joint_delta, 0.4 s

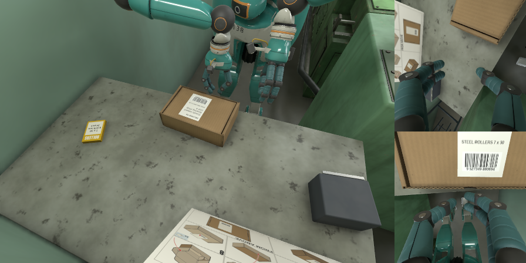R joints 91 46 -81 122 -105 83 9, 377 -68 878, 13 -1 -99, -6 -100 0, 14, tips 0 -16 146, 12 16 147, -12 15 147. L joints 120 56 -105 128 -112 64 -63, 453 97 968, 47 -3 -88, -86 -22 -46, 59, tips 0 39 145, 12 -37 147, -12 -37 147. Torso joints 466. Base. Camera 909 68 1378, -53 -23 -81, -32 94 -5

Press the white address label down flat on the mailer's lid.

R522542548420624518370501t500500500i500499500m500500501 L500500500499500500500501t500500500i500500500m500500500 B500500500
